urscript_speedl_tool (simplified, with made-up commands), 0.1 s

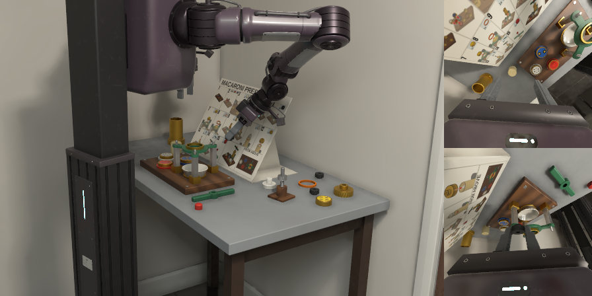R 36 473 1723, -62 77 17, -27 -1 -96, 28. L -122 389 1953, 0 100 0, -36 0 -93, 70. Base. Camera 630, 0 29 96, 100 -2 0

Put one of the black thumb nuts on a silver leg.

right: speedl(in_tool([-0.074, -0.017, 0.051, -0.07, 0.02, -0.11]), a=5)
right: rq_move(255)
left: speedl(in_tool([0.000, 0.000, 0.000, 0.00, 0.00, 0.00]), a=5)
left: rq_move(94)
set_base([0.000, 0.000, 0.00])
